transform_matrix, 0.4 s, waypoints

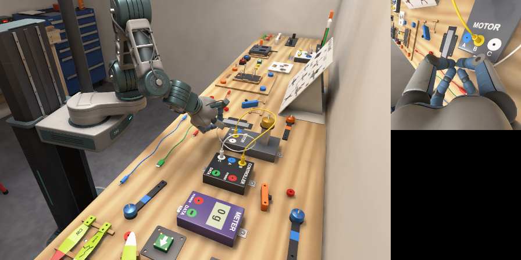R 543 87 74, 35 66 -67, -48 -49 -73, 12, tips 0 -14 155, 16 0 156, 0 17 156, -12 0 154. Base. Camera 677 -719 570, -22 81 -55, 96 26 1
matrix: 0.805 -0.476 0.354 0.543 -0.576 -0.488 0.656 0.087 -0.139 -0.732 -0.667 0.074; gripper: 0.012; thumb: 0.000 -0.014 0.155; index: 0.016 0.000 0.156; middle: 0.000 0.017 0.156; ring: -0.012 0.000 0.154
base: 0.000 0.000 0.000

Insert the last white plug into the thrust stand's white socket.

matrix: 0.766 -0.380 0.518 0.567 -0.642 -0.468 0.607 0.061 0.011 -0.798 -0.603 0.063; gripper: 0.000; index: 0.011 0.000 0.154; middle: 0.000 0.012 0.154
